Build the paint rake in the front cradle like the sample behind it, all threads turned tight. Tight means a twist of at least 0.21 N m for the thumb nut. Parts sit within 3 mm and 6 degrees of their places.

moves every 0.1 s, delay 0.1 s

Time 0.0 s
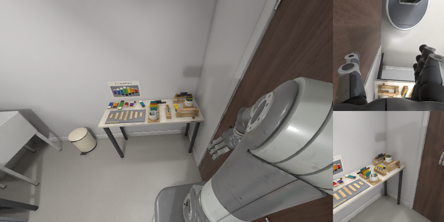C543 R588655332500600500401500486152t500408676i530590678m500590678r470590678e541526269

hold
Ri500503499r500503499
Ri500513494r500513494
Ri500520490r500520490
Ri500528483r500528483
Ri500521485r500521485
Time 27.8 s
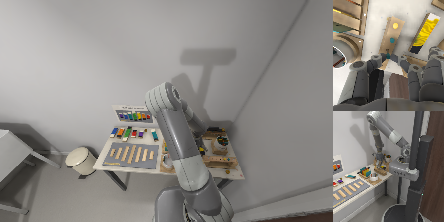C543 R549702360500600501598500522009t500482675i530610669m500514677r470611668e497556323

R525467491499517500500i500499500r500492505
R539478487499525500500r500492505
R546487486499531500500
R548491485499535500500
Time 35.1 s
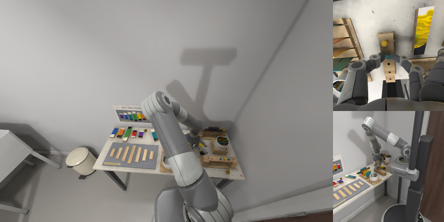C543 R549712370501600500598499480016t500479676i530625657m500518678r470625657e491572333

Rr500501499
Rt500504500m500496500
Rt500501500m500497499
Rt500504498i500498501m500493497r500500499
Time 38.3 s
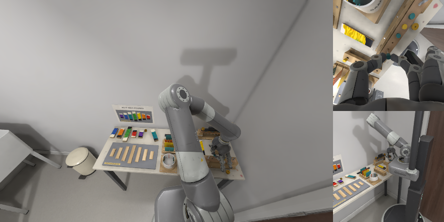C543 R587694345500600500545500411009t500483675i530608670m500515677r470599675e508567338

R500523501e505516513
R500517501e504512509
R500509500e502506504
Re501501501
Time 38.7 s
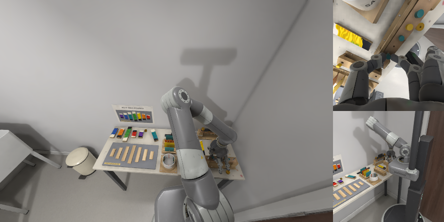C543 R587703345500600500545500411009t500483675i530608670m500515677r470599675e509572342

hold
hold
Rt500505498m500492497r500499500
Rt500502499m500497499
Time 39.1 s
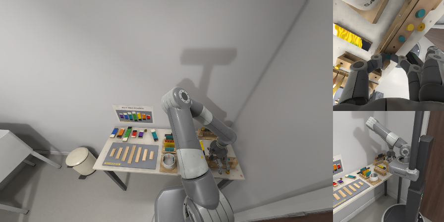C543 R587704345500600500545500411009t500483675i530608670m500515677r470599675e510573343

Rt500499500m500501500r500501500
Rt500498500m500502500r500501500
Rt500497500m500503500
Rt500496500m500504500
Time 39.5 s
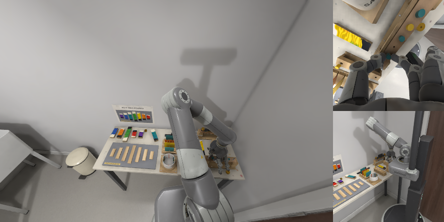C543 R587704345500600500545500411012t500481676i530608670m500517678r470600675e510573343

Rt500494500i500508494m500506500r500512493
Ri500507495r500518488
Ri500513490r500517488
Rt500498500i500510492r500514489
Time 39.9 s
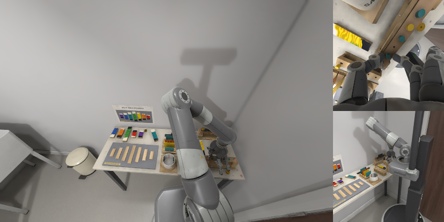C543 R587704345500600500545500411022t500476676i530611668m500522678r470609669e510573343

R500498500i500509493
R500490500i500506495r500506495
R498482502
R488477510500501500500r500502498
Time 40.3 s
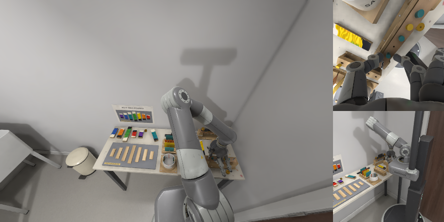C543 R587702345500600500545500411025t500475676i530622659m500523678r470623659e509571341

R476476520500502501500
R467484530500503500500i500501499
R462494535500504500500
R459499537500504500500e464514489
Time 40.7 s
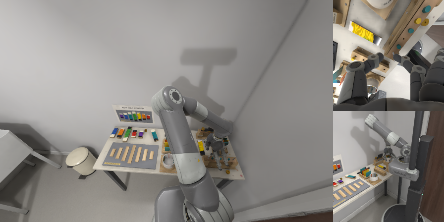C543 R575692356500600500542500409025t500474676i530624657m500523678r470624657e494568333

R459501537500504501500e467516491
R459505537500504501500
R461510536500504501500
R467522530501503500500
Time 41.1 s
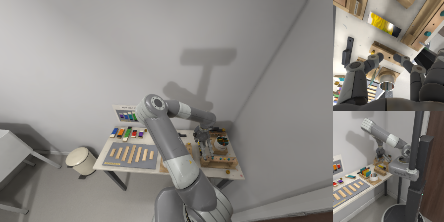C543 R557694372500600500536499407025t500474676i530625657m500523678r470624657e481577330

R475532522501502500500
R487532512501502501500
R497527504
R501521500
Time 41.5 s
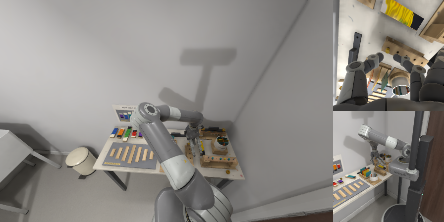C543 R548705380500600500532500405026t500474676i530625657m500523678r470624657e478585332

R501515499
R500508499
hold
hold
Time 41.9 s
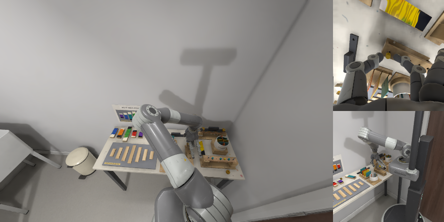C543 R548712380500600500532500405026t500474676i530625657m500523678r470624657e478589334

Rt500504500m500496500
Rt500507500m500493500
Rt500503499i500498502m500496499r500498502
Rt500502500i500499500m500498500r500501500
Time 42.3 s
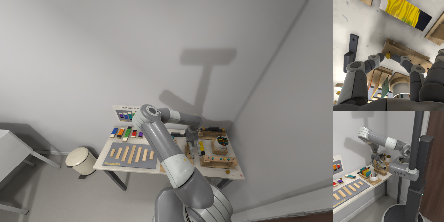C543 R548712380500600500532501405020t500477676i530625657m500520678r470624657e478589334

Rt500504500m500496500
Ri500501499m500497501
Rt500504500m500496500
Rt500501500i500504496m500498499
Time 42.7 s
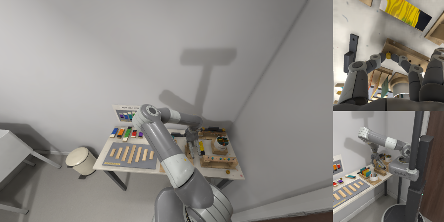C543 R548712380500600501532501405012t500481676i530620661m500516678r470624657e478589334

Rt500503498i500501499m500494497r500499501
Rt500506497i500496503m500490495r500494505
R500499500i500493505m500489496r500490508
R500493500t500506498i500493506
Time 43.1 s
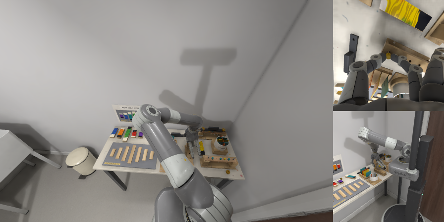C543 R548712380500600500532501405009t500482675i530617664m500515677r470620661e478589334

R500485500i500495503r500492506
R500476500i500498501r500492505
R501469499i500497502r500492505
R504462497i500493504r500492505e500479487
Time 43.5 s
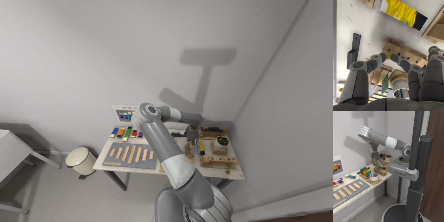C543 R548705380500600501532501405009t500482675i530609669m500515677r470611668e478585332

R509459493499501500500i500494504r500492505e502477486
R521467483499502500500r500493504
R533478474499503500500i500497502
R539486470500504500500i500499500r500497501
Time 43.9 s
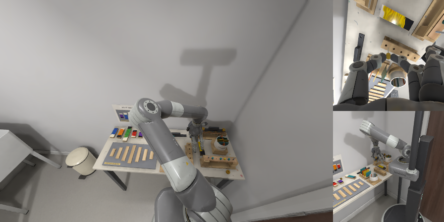C543 R552689376500600500531500405009t500482675i530604673m500514677r470602674e480574327

R539491469500504500500
R539493469499504500500i500500499r500497501
R540494469499504500500i500497501r500496501
R540494469500503499500i500495502
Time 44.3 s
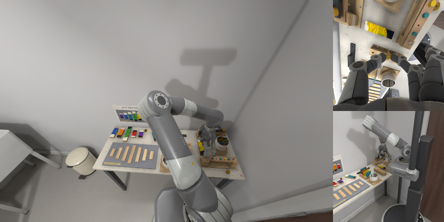C543 R570684362499600500525501403009t500482675i530602673m500514677r470598675e490567329

R539495469500503499500i500494503r500498501
R536500471499503500500
R532507474499503500500
R521512484
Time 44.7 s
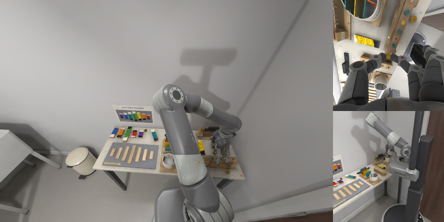C543 R587682349499600500521501402009t500482675i530596676m500514677r470595676e504563334

R509514493
R502509498
R500503499
hold
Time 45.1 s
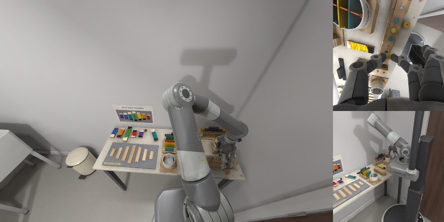C543 R593687344500600500519500402009t500482675i530595676m500514677r470594676e510565337

hold
R500505501
R501511501
R501513500
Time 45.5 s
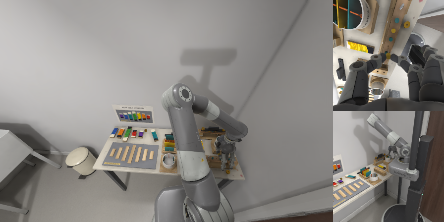C543 R593689344500600500519500402009t500482675i530595676m500514677r470594676e511567339

R500511500
R499506499
R500502500
hold
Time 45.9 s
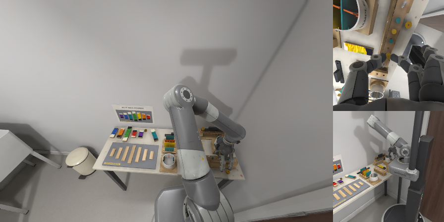C543 R593693344500600500519500402009t500482675i530595676m500514677r470594676e512568340

hold
R500505500
R501512500
R502518501
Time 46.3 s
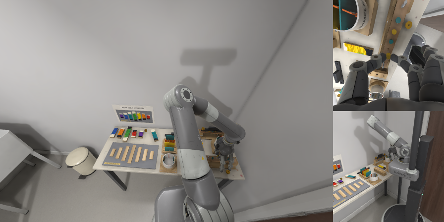C543 R593696345500600500519500402009t500482675i530595676m500514677r470594676e513570342

R502520501
R501516500
R501511500
R500506500
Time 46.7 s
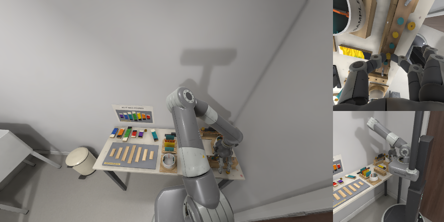C543 R594702345500600500519500402009t500482675i530595676m500514677r470594676e515574345

hold
hold
R500499499500499500500t500505498i500499500m500493497
Rt500502499i500499500m500497499
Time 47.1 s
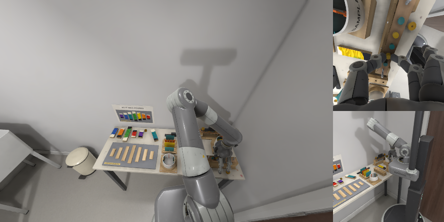C543 R594703345500600500520500402009t500482675i530595676m500515677r470594676e515575345

R500500500t500499500i500501500m500501500
R500499500500501500500t500498500i500501500m500502500
R500491500t500496500m500503500
R498482502t500495500m500504500e490492493
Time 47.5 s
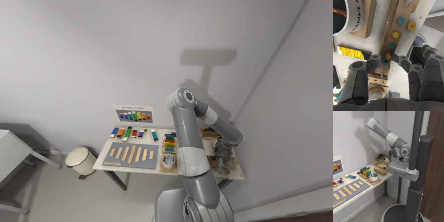C543 R594703344500600500519500402013t500481675i530596676m500517678r470594676e515575345

R489477510500496499500t500487500i500514492m500513500r500515492
R479476519500491499500t500480500i500520488m500520500r500517491
R469483528500487499500t500474500i500520487m500526500r500517490
R464492534501484498500t500472500i500515489m500527500r500516489
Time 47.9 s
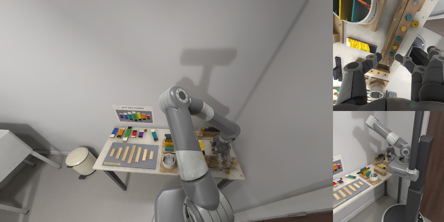C543 R585692353501600500531500405050t500462676i530613666m500536678r470610668e504568338

R461498537501482498500t500472500i500511492m500527500r500513490
R460500537501480498500m500519500r500510492
R461501536501478498500i500504497
R461501535502477498500t500495500
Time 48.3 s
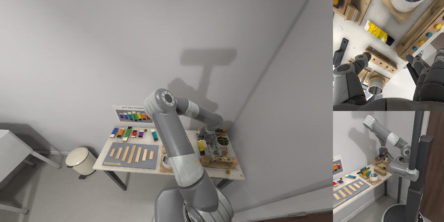C543 R570692367504600502555500416100t500438676i530624658m500561678r470623658e494568332

R461501536502477499500
R461501536502477499500
R462500536503477499500
R461500535503477499500
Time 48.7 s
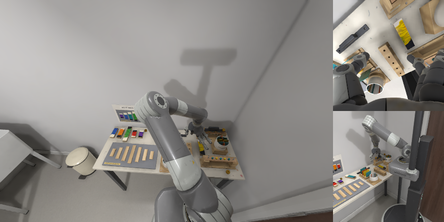C543 R550692385505600507583500445105t500435676i530625657m500563678r470625657e485568326

R461500535503477499500e491504496
R461501536503478499500
R462504536503480500500
R463508534502482500500
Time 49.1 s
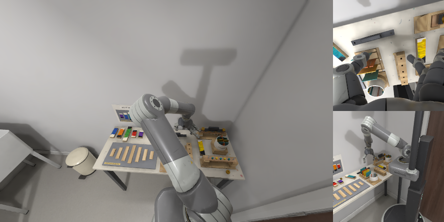C543 R535693399504599512596499473105t500435676i530625657m500563678r470625657e482569325

R469518529502485500500
R475526523502488501500
R486526514502492501500
R496521505502496500500
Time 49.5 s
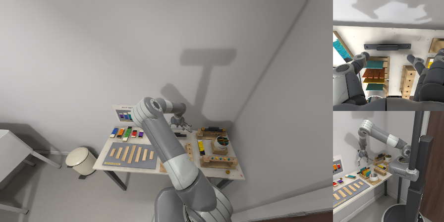C543 R521701410501599514600500494105t500435676i530625657m500563678r470625657e481576329

R501512500
hold
hold
hold
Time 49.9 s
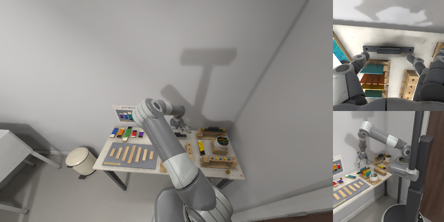C543 R521706411501599515600500496105t500435676i530625657m500563678r470625657e481579331

hold
R501506500500499500500
R501513500
R501520500500499501500
R501524500500499501500e501515510
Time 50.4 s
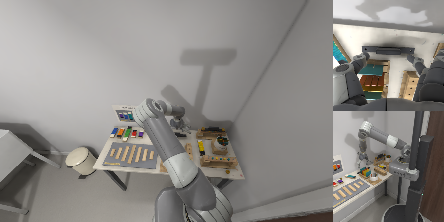C543 R521710411500599515600500498105t500435676i530625657m500563678r470625657e482581333

R501522500
R499517500
R500512500
R501509500
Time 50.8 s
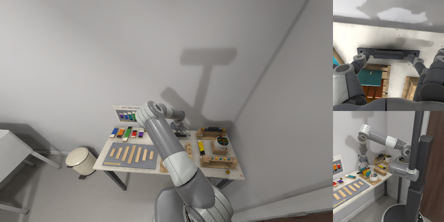C543 R521719411500599515600501498105t500435676i530625657m500563678r470625657e482587336

R501506500
hold
hold
hold
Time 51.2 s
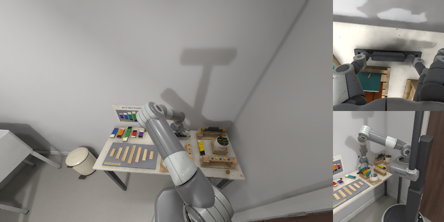C543 R522721411500599515600500498105t500435676i530625657m500563678r470625657e482588337

hold
Rt500507500m500496500
Rt500508500m500488500
Rt500508500m500488500
Rt500500501m500499500
Rt500505500i500498502m500494500r500498502
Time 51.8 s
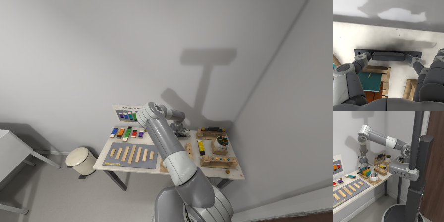C543 R521721411500599515600501498090t500441676i530625657m500554678r470625657e482588337

Rt500511500i500494505m500485499r500494505
R500499500t500516499i500491508m500479498r500491507
R500492500i500492507m500481498r500492506
R500484500t500516498i500492506m500478497r500492506
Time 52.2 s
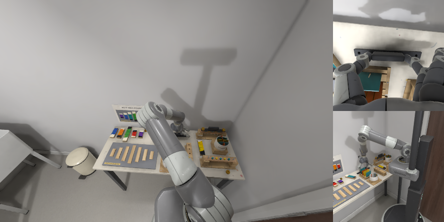C543 R521721411500599515600501498085t500444676i530619662m500552678r470619662e482588337

R502472498i500492505r500492505
R505462496i500495504r500492505
R513457489t500515499r500492505
R522459481i500502499r500492505
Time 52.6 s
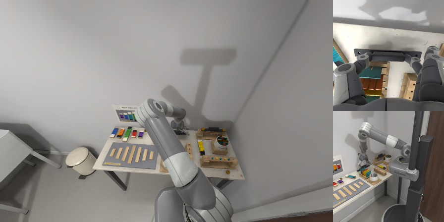C543 R523707410500599516600501498084t500445676i530607671m500552678r470608669e483576331

R531467474499501500500m500479497r500492505
R537477469t500514499r500493504e515474489
R540484467
R541488466
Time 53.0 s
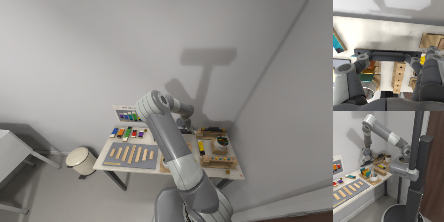C543 R535694400500599516600501497084t500445676i530607671m500552678r470600674e488565326

R542489465
R541490465499501500500
R541490465
R541489465500501499500
